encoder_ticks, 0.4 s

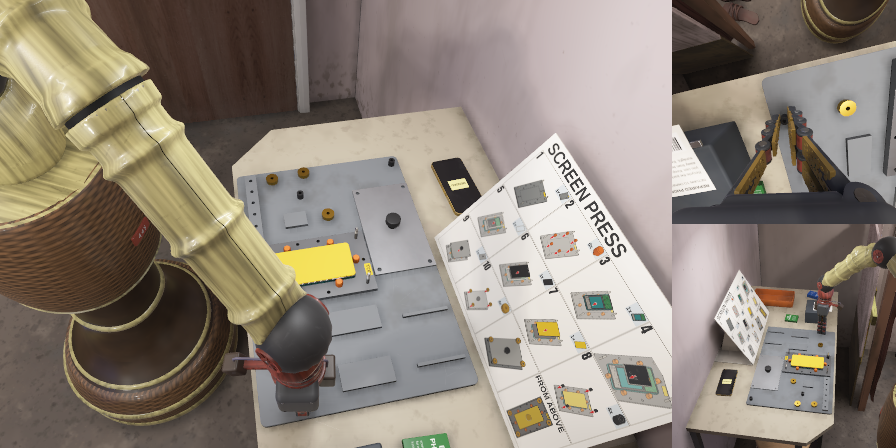R joints 24 35 27 76 0 42 -39, 635 -264 34, 0 0 -100, -25 97 1, 11. Torso joints 231. Base. Camera 716 -440 779, -12 56 -82, 97 24 2
2318,2450,2352,2909,2051,2530,1608,11,231,0,0,2048

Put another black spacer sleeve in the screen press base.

2281,2393,2337,2935,2052,2572,1666,8,231,0,0,2048
